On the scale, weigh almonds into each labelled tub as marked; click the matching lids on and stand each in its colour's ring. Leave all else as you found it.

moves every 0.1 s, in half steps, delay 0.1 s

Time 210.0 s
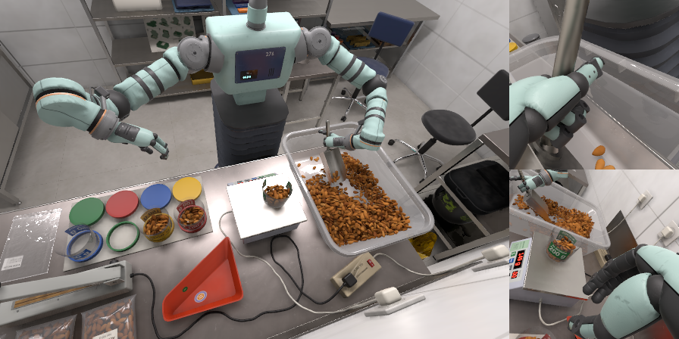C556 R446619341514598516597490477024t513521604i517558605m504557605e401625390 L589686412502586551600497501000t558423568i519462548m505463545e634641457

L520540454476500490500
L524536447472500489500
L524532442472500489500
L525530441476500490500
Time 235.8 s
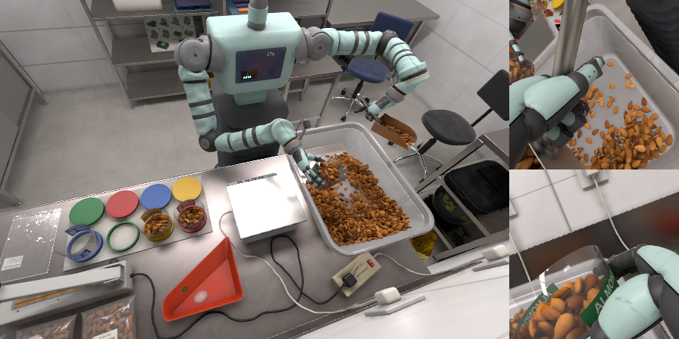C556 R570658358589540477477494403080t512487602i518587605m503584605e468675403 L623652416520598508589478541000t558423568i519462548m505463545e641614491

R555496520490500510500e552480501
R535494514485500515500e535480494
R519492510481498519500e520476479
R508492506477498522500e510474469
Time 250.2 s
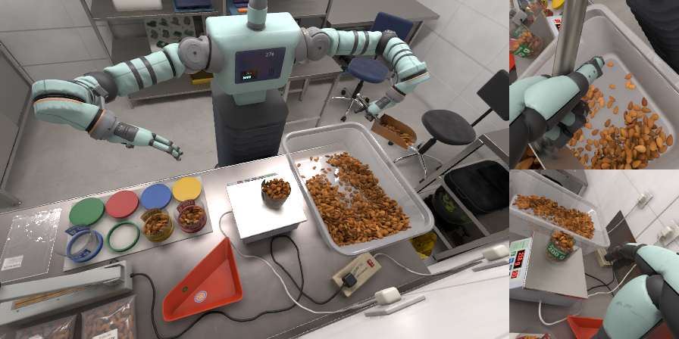C556 R446618341514598516597489477080t513471592i518608591m503608593e394614396 L622652416520598508589478541000t558423568i519462548m505463545e642614491

hold
hold
hold
hold
R501498503
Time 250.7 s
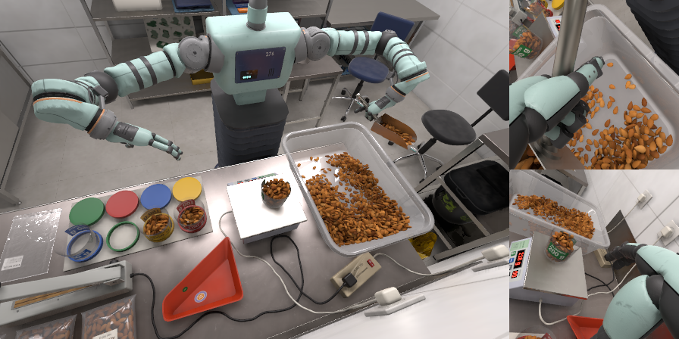C556 R446618341514598516597490477080t513471592i518608591m503608593e395614395 L622652416520598508589478541000t558423568i519462548m505463545e641614491

hold
R501498503
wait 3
Rt499501501i500498502m500500501
Rt499506505i500493507m500496504
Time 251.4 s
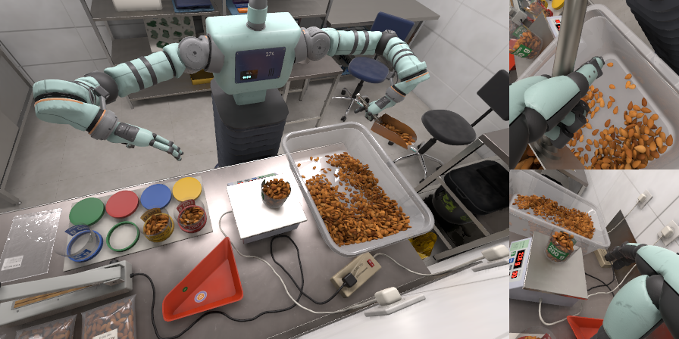C556 R446619341514598516597490477080t513471592i518608591m503608593e395615395 L622652416520598508589478541000t558423568i519462548m505463545e642614491

Rt500512509i500488509m500489508
Rt502516510i500487509m500485510
Rt500514507i500486507m500489507
Rt500509504m500490506
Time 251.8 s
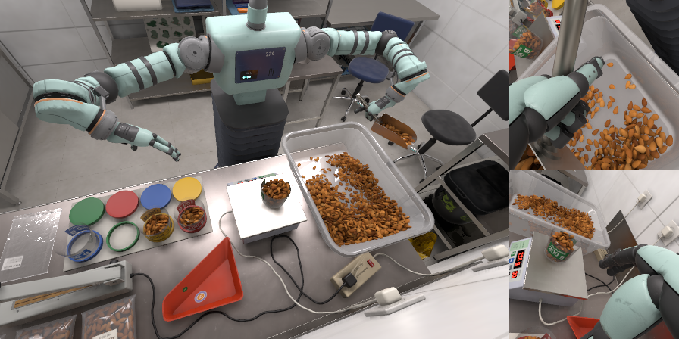C556 R446619341514598516597490477080t514483601i518597601m503597601e395615395 L622652416520598508589478541000t558423568i519462548m505463545e642614491

Rm500494503
Ri500498501
Rt500503501i500495502m500497501
Rt500508501i500488501m500492500
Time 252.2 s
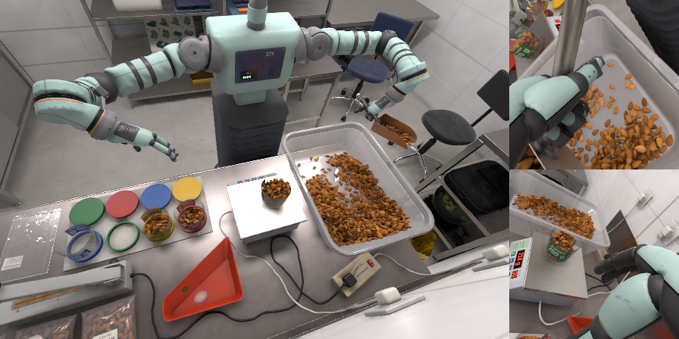C556 R446619341514598516597490477080t513489603i518589604m503590605e395615395 L622652416520598508589478541000t558423568i519462548m505463545e641614491

Rt500512501i500485501m500488500
Rt499514501i500488500m500489500
Rt499512500i500490500m500488500
Rt500512500i500488500m500488500
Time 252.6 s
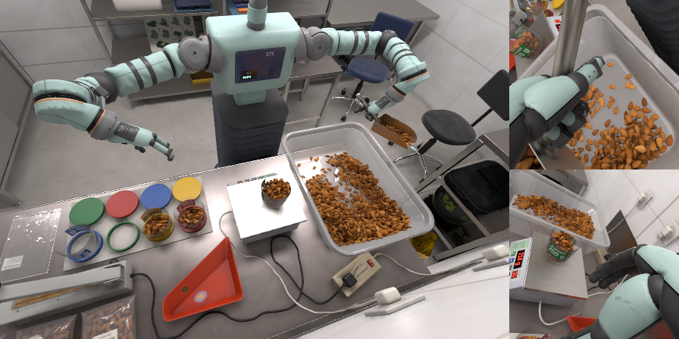C556 R446619341514598516597490477062t513502605i518574605m503578605e395615395 L622652416520598508589478541000t558423568i519462548m505463545e641614491

Rt500511500i500488500m500488500
Rt500511500i500489500m500488500
Rt500510500i500495500m500489500
Rt500503500i500497500m500495500
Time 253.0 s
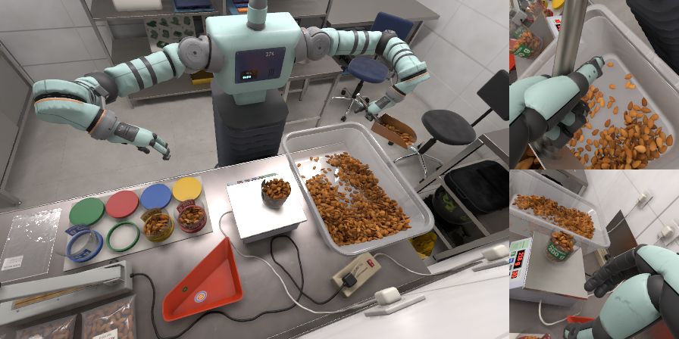C556 R446619341514598516597490477038t513513605i518562605m503566605e395615395 L622652416520598508589478541000t558423568i519462548m505463545e641614491

Rt500503500m500496500
Ri500497500
Rt500506499i500495499m500497499
Rt500501500i500499500m500499500
Rt500501500i500501500
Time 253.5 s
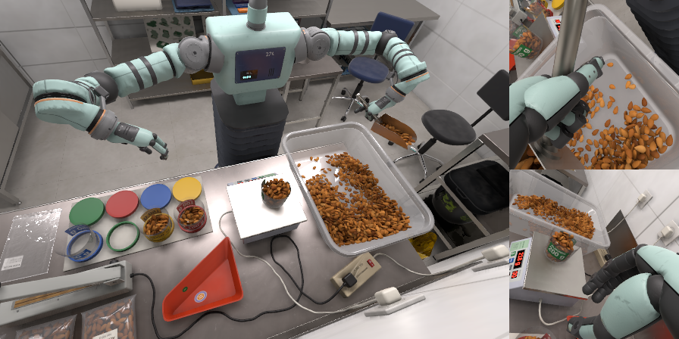C556 R446619341514598516597490477024t513520604i518556605m504558605e395615395 L622652416520598508589478541000t558423568i519462548m505463545e641614491

Rm500501500
hold
L497496501
L468502483498498499500
L433508460498496499500
L414510445500494500500
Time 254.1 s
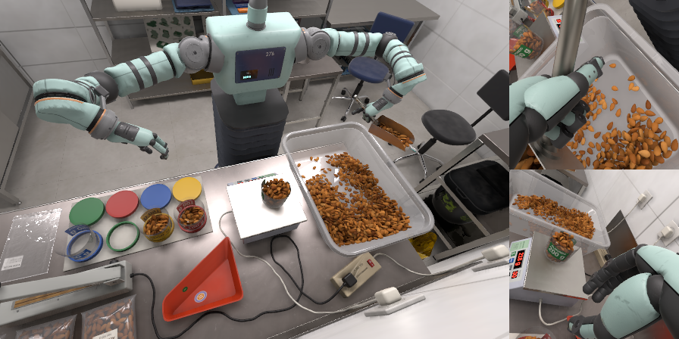C556 R446618341514598516597490477026t513520605i518558605m504559605e395615395 L618653413520598508588478542000t558423568i519462548m505463545e642615489

L410512443499494502500
L409512445497494501500e488550412
L408512447497494501500e481548408
L408510447497492501500
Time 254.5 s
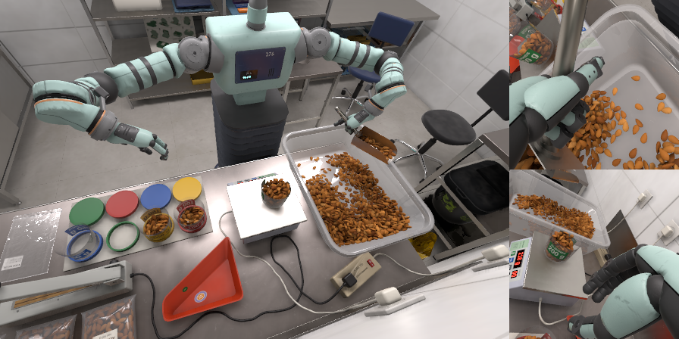C556 R446619341514598516597490477026t513520605i518558605m504559605e395615395 L601656402520597510586478545000t558423568i519462548m505463545e641624471

L411510446497492501500
L411512446497494501500
L409512445496494500500
L409512445496494500500
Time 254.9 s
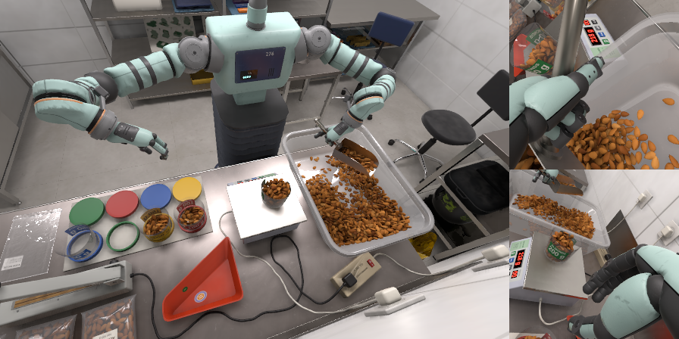C556 R446618341514598516597490477026t513520605i518558605m504559605e395614395 L582660390519597512584477550000t558423568i519462548m505463545e635630451

L411512446497494501500e442526417
L413512447497494501500e436524420
L415512448497494501500e434518428
L441506466497496501500
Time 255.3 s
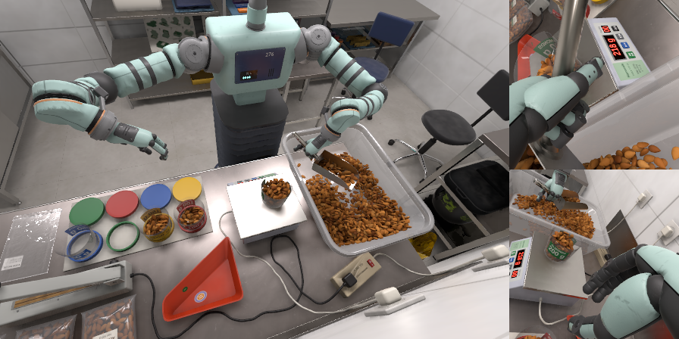C556 R446619341514598516597490477026t513520605i518558605m504559605e395615395 L560664375519597512581477554000t558423568i519462548m505463545e623634433

L476500490
hold
hold
hold
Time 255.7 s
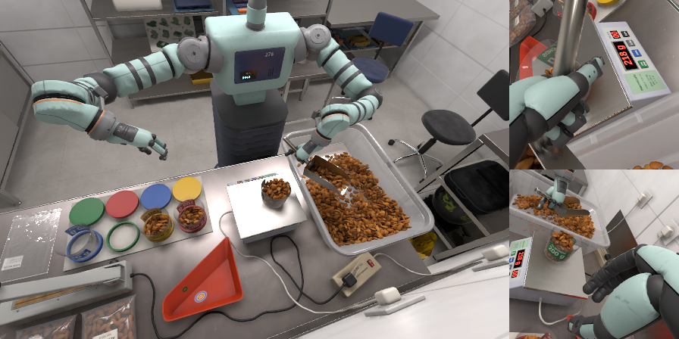C556 R446619341514598516597490477026t513520605i518558605m504559605e395614396 L554665372519598512581478555000t558423568i519462548m505463545e617635427

hold
L502496501
L504496502
hold
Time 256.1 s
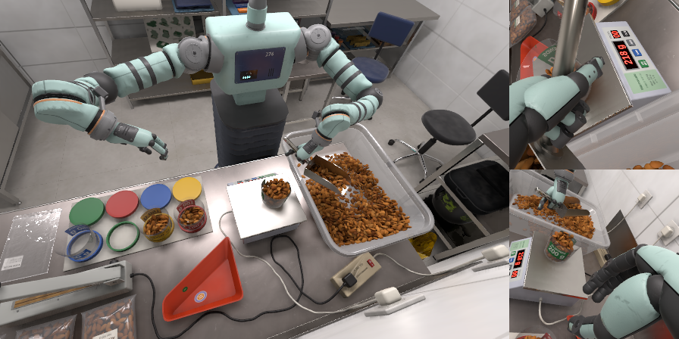C556 R446619341514598516597490477026t513520605i518558605m504559605e395615395 L555665372518598512581478555000t558423568i519462548m505463545e617636427

R502496505
L503496504
hold
L501492503501498503500
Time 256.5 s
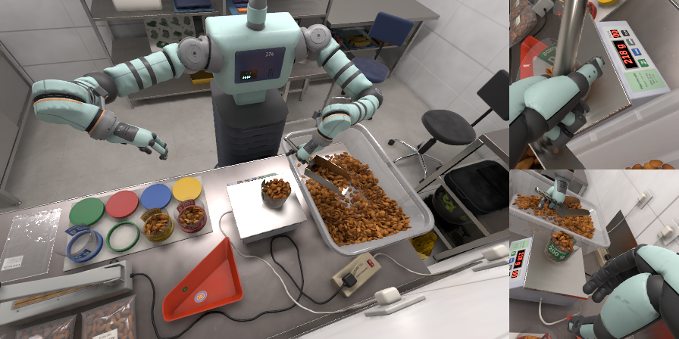C556 R446619341514598516597490477026t513520605i518558605m504559605e394614396 L555665372518598512581478555000t558423568i519462548m505463545e617636427

L501478503508498511500
L501464503515500519500
L501458503519500524500
L501458503518500526500
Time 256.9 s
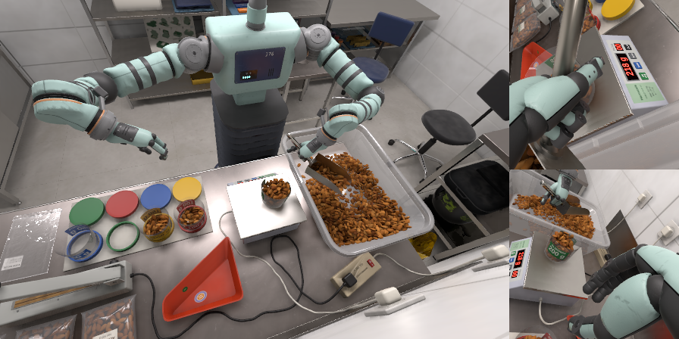C556 R445619341514598516597490477026t513520605i518558605m504559605e395614396 L554660372508598520582482554000t558423568i519462548m505463545e618634427

L501456503518500526500
L511462497516500522500
L541478474510500512500
L546492468
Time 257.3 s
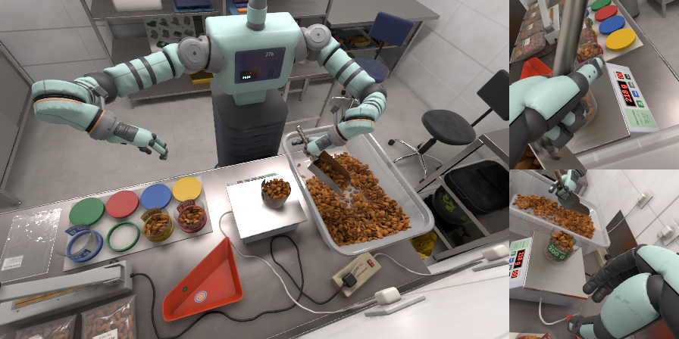C556 R445619341514598516597490477026t513520605i518558605m504559605e394614396 L556652372491594533585490552000t558423568i519462548m505463545e618631426

L500496504
L468496530
L504496502
L533496477
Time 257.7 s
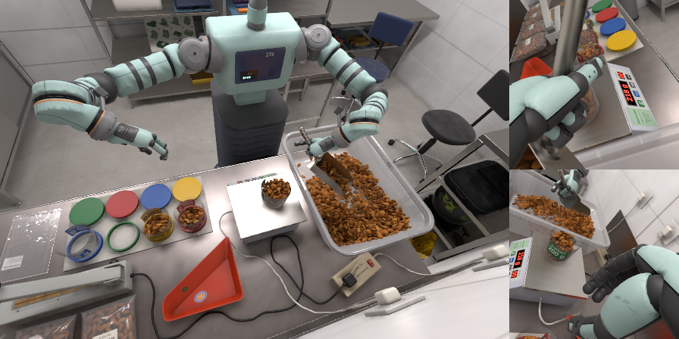C556 R446619341514598516597490477026t513520605i518558605m504559605e394614396 L556652371491594534585490552000t558423568i519462548m505463545e618630426

L498496504
L469498529e498514504
L506498501
L535496478
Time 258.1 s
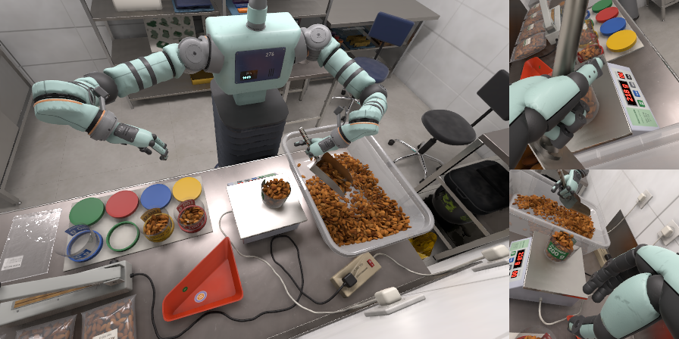C556 R446619341514598516597490477026t513520605i518558605m504559605e395614396 L556652371491594533585490552000t558423568i519462548m505463545e618631426

L497496505
L469496529
L504496500
L535496478
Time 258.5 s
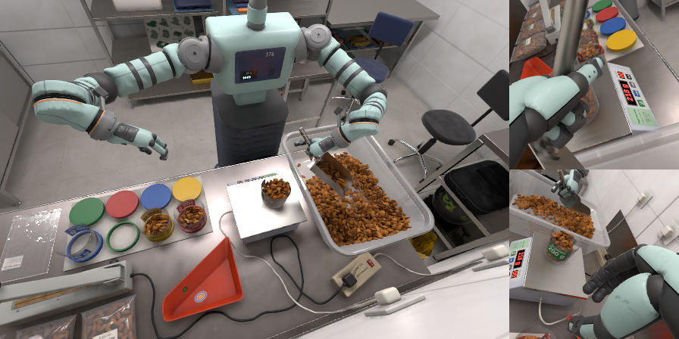C556 R446619341514598516597490477026t513520605i518558605m504559605e394614396 L556652371491594533585490552000t558423568i519462548m505463545e618631426

L497496505
L458496536
L467496532
hold
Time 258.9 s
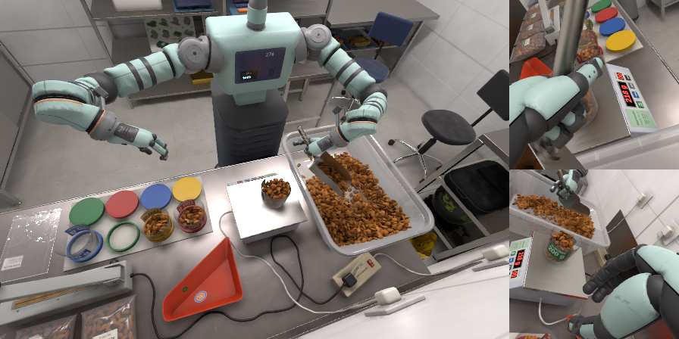C556 R446619341514598516597490477026t513520605i518558605m504559605e395614396 L555652372491594533585490552000t558423568i519462548m505463545e618631426

hold
hold
hold
hold
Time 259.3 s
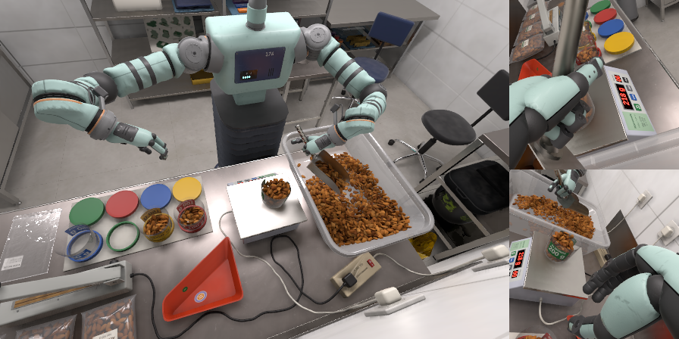C556 R446619341514598516597490477026t513520605i518558605m504559605e395614396 L554652373491594534585490552000t558423568i519462548m505463545e618631426

hold
hold
L498506504489500487500
L498516504479500475500
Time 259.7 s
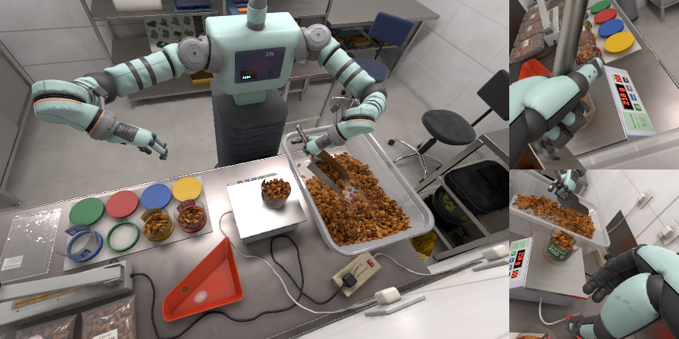C556 R445619341514598516597490477026t513520605i518558605m504559605e394614396 L554653373492594533585489552000t558423568i519462548m505463545e618631426

L497520505477500472500
L497520505478500473500
L497520505478500473500
L497520505477500472500e493508496
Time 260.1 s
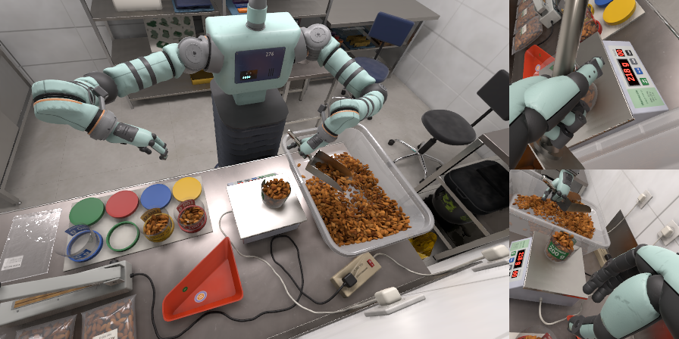C556 R445619341514598516597490477026t513520605i518558605m504559605e394614396 L554658373512598517582480554000t558423568i519462548m505463545e618631426

L498522508477500472500
L494520508478500473500
L471514507484500480500
L444506507489500487500
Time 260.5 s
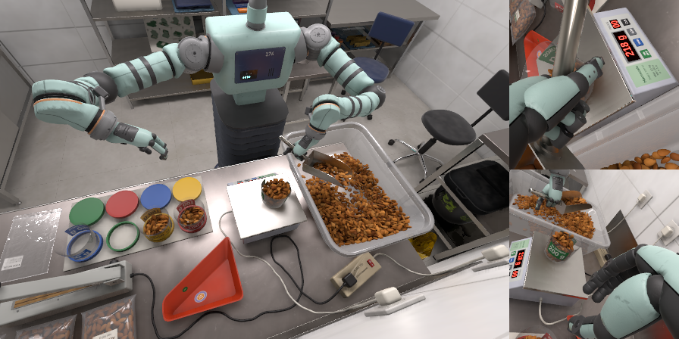C556 R446619341514598516597490477026t513520605i518558605m504559605e395614396 L553663373532595502577473558000t558423568i519462548m505463545e617632425

L424500507495500493500
L410494507
L403492507e428494452
L404494510e424500459
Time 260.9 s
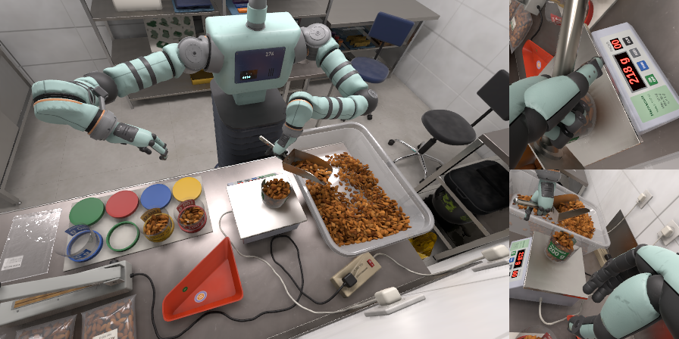C556 R445619341514598516597490477026t513520605i518558605m504559605e395614396 L535664374536593499575471559000t558423568i519462548m505463545e606630416

L407494509
L407492509
L405494508
L407494509
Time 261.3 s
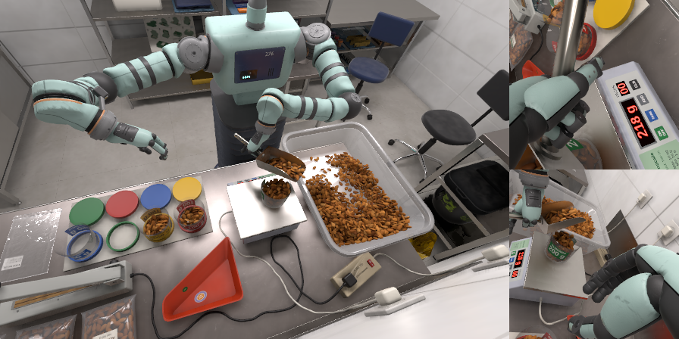C556 R446619341514598516597490477026t513520605i518558605m504559605e395614396 L514663375536593499575471559000t558423568i519462548m505463545e588628407

L418492509502500505500e430502487
L437490507505500512500
L466484504512502520500
L493482501516502525500
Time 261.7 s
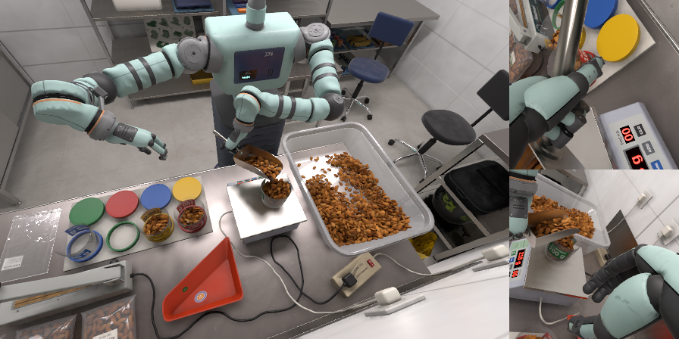C556 R445619341514598516597490477026t513520605i518558605m504559605e395615395 L497662376531595503577473558000t558423568i519462548m505463545e573627404

L504488502511500517500
L505492503
hold
L499496502500500500500
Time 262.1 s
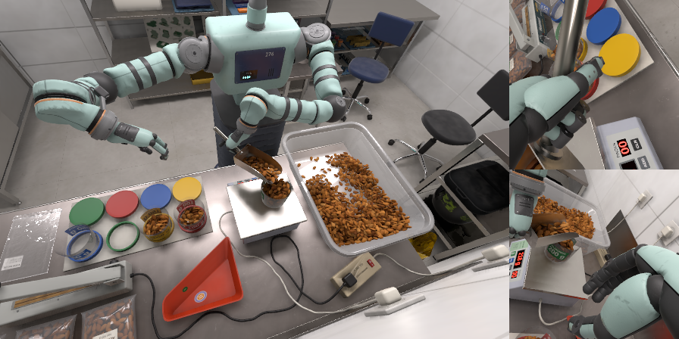C556 R446619341514598516597490477026t513520605i518558605m504559605e395614395 L497661376522597509579477556000t558423568i519462548m505463545e575629405

hold
hold
hold
hold
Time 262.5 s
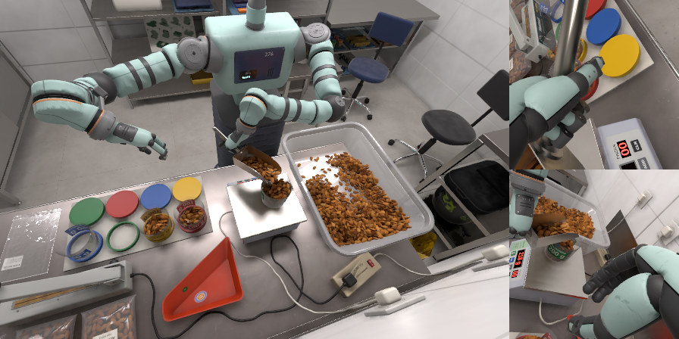C556 R445619341514598516597490477026t513520605i518558605m504559605e395614396 L496661376522597510580477556000t558423568i519462548m505463545e575630405

L503496506
hold
hold
hold
L504482502508500511500
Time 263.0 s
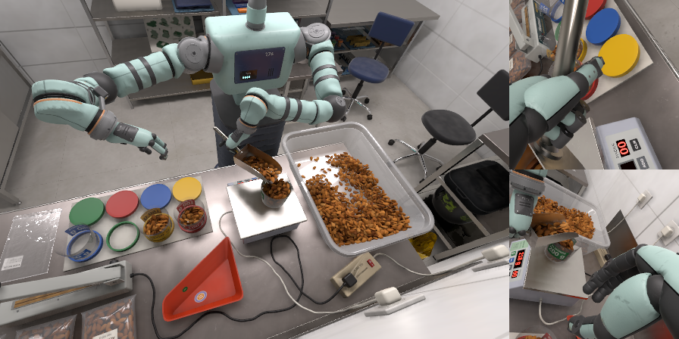C556 R445619341514598516597490477026t513520605i518558605m504559605e395614396 L497661377522597510580477556000t558423568i519462548m505463545e575630405

L507470499516500522500
L508466498518500526500
L507466499519500524500
L505466498519500524500
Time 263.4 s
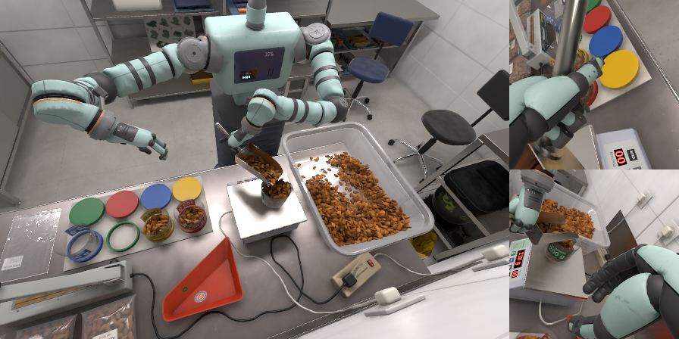C556 R445619341514598516597490477026t513520605i518558605m504559605e395614395 L497656376509598519582482554000t558423568i519462548m505463545e578631406

L503468499517498523500
L500480504510498515500
L495492509
L485496515
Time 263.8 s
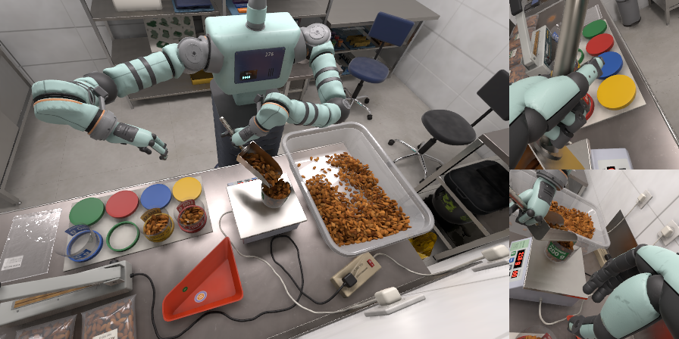C556 R445619341514598516597490477026t513520605i518558605m504559605e395614396 L497651376493595531584488553000t558423568i519462548m505463545e580633407

L484496517
L514496494
L542496472
L512496495e497506501
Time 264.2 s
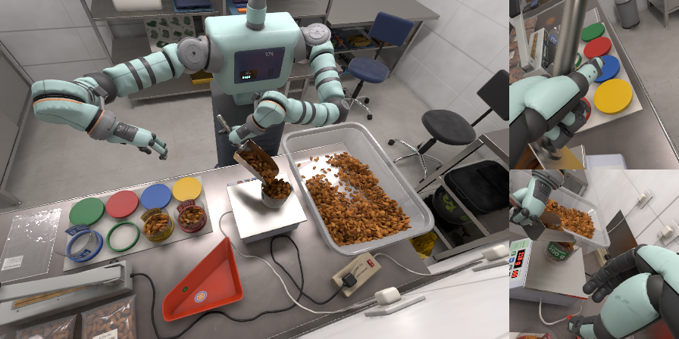C556 R445619341514598516597490477026t513520605i518558605m504559605e395614396 L496651377493595532584488553000t558423568i519462548m505463545e580633407

L468496530
L465496531
L483496516
hold
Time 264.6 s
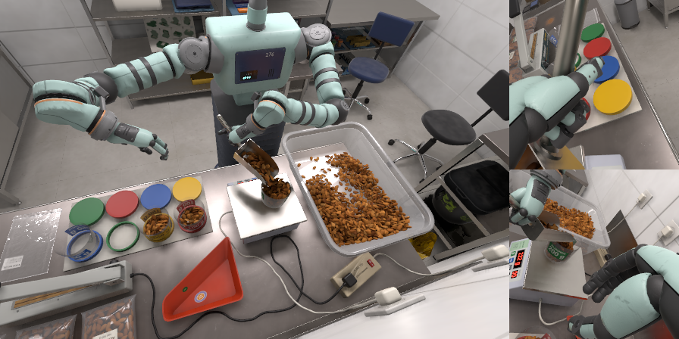C556 R446619341514598516597490477026t513520605i518558605m504559605e395614396 L494651379493595532584488553000t558423568i519462548m505463545e578634406

hold
L506496501
hold
hold
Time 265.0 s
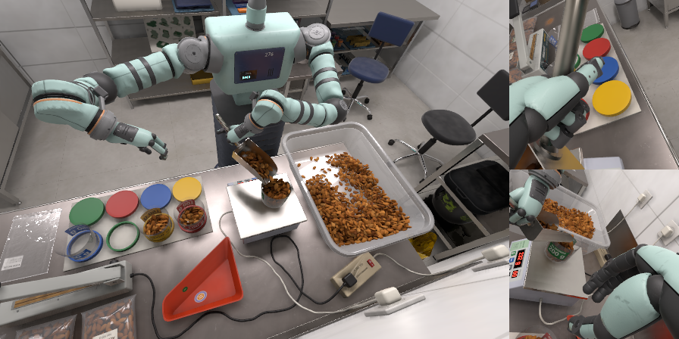C556 R446619341514598516597490477026t513520605i518558605m504559605e395615395 L493651379493595532584488553000t558423568i519462548m505463545e578634406

L501496503
hold
hold
hold
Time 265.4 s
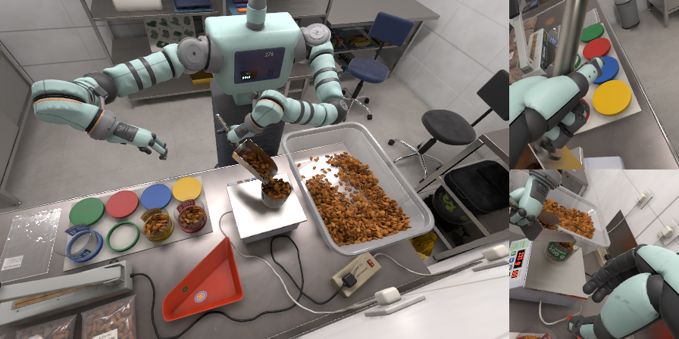C556 R445619341514598516597490477026t513520605i518558605m504559605e395615396 L493651379493595532584488553000t558423568i519462548m505463545e578634406

Ri500501500
Rt500494501i500509500m500503500
Rt500479500i500525498m500514500
Rt499462494i500540491m500531497
Rt500457486i500539487m500544489
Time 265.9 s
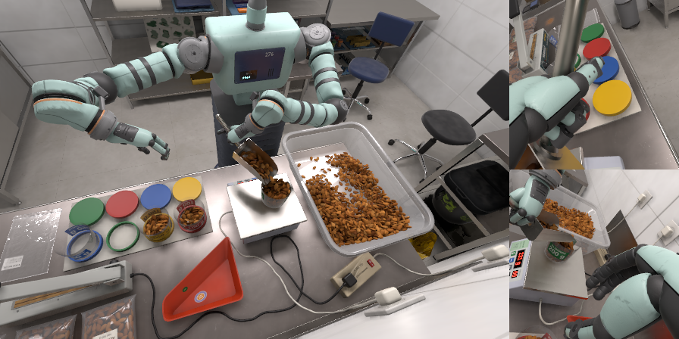C556 R445619341514598516597490477047t512510606i518573605m503566605e395615395 L494651379493595532584488553000t558423568i519462548m505463545e578634406

Rt498468486i500530486m500539486
Rt499481488i500516490
Rt501492493
Rm500504497
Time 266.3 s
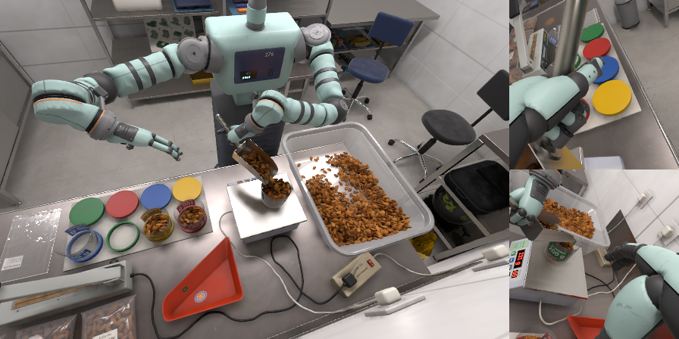C556 R445619341514598516597490477080t511473593i518608592m503607594e395615395 L494651379493595532584488553000t558423568i519462548m505463545e578634406

Rt502498498 L501498503497500496500
L501508503490500485500
Rt500499499 L500522504481500476500
L499528506475502471500
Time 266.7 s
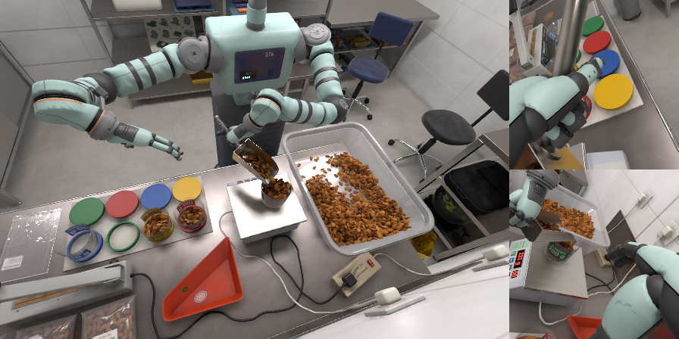C556 R446619341514598516597490477080t513469589i518610590m503611591e395615395 L494653379500596527583485553000t558423568i519462548m505463545e578633406

L500530504474502468500
L502528505476500469500
L510524507478500473500
L536510513486500484500
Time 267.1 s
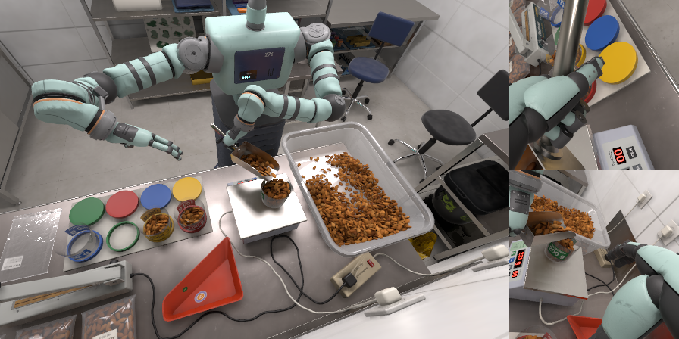C556 R445619341514598516597490477080t513469589i518610590m503611591e395615395 L494660379522597510579476556000t558423568i519462548m505463545e574628404

R510498503498504499500 L565496519e554504509
R548512503493514496500 L582488521e571508515
R587526503486526492500 L585488523
R600532504484532492500 L583488524
